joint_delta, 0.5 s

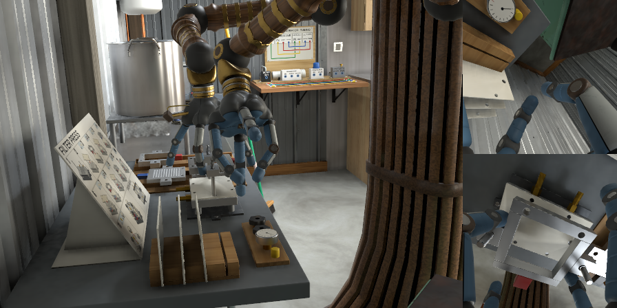R joints 34 88 -105 108 86 -76 -154, 614 -78 127, -3 2 -100, -66 -75 1, 123, tips 0 -72 179, 119 0 176, 0 71 179, -116 0 177. L joints 33 105 -118 107 73 -90 55, 701 296 199, 21 58 -79, -94 35 0, 14, tips 0 16 179, 146 0 158, 0 -17 179, -146 0 158. Torso joints 459. Base. Camera 1141 1104 484, -43 -86 -25, -89 46 -4

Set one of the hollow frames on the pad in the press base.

R490474461482460528504486t500525495i500500500m500464491r500500500 L501502502501502499499500t500500499i500500500m500500500r500500500 T497 B500500500
